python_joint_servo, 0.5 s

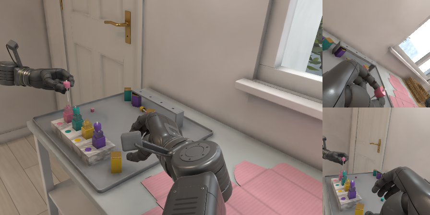R joints 57 78 -54 114 148 -38 -41, 430 -184 159, -9 71 -70, 66 57 50, 36, tips 15 21 124, 21 72 125, 4 72 125, -12 73 122, -28 75 109. L joints 18 74 -25 115 165 -22 -11, 462 205 155, 0 -100 -9, -100 0 0, 4, tips 15 -34 124, 15 -63 125, 7 -45 63, -10 -43 56, -22 -42 51. Torso joints 185. Base. Camera 149 -551 472, 62 65 -44, 74 -67 5
right.servo_j([0.992, 1.355, -0.938, 1.992, 2.575, -0.669, -0.709])
right.gripper.move(0.036)
right.move_thumb(0.015, 0.021, 0.124)
right.move_index(0.021, 0.072, 0.125)
right.move_middle(0.004, 0.072, 0.125)
right.move_ring(-0.012, 0.073, 0.122)
right.move_little(-0.028, 0.075, 0.109)
left.servo_j([0.320, 1.291, -0.438, 1.999, 2.878, -0.385, -0.198])
left.gripper.move(0.004)
left.move_thumb(0.015, -0.034, 0.124)
left.move_index(0.015, -0.063, 0.125)
left.move_middle(0.007, -0.045, 0.063)
left.move_ring(-0.010, -0.043, 0.056)
left.move_little(-0.022, -0.042, 0.051)
torso.move(0.185)
base.move(0.000, 0.000, 0.000)

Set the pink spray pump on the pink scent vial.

right.gripper.move(0.037)
right.move_thumb(0.015, 0.021, 0.125)
right.move_index(0.021, 0.072, 0.126)
right.move_little(-0.027, 0.075, 0.109)
left.servo_j([0.212, 1.203, -0.329, 1.997, 2.880, -0.413, -0.200])
left.gripper.move(0.000)
left.move_thumb(0.017, -0.050, 0.118)
left.move_index(0.018, -0.049, 0.120)
left.move_ring(-0.010, -0.044, 0.056)
